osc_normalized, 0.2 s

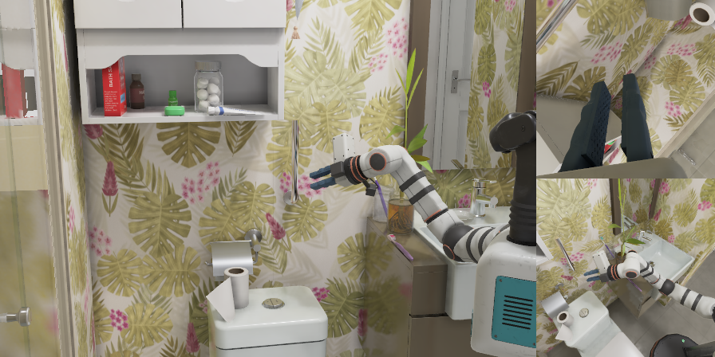R 614 -389 267, 90 -13 -42, -30 52 -80, 19. Camera -78 1199 707, 45 -86 -24, -89 -46 0

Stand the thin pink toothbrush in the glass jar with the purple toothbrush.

[-0.180, -0.014, -0.080, -0.312, 0.221, 0.057, 0.61]
